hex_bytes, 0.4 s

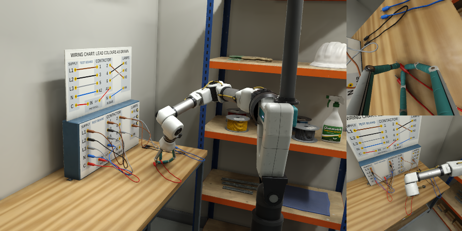R -32 664 1661, -17 82 54, 25 57 -78, 14, tips 0 -20 199, 10 2 196, -10 2 196. Base. Camera 1525, 1 24 97, 100 -5 0

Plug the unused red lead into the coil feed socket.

75B7A466E806637583FFF800800800800800800800800800800800800
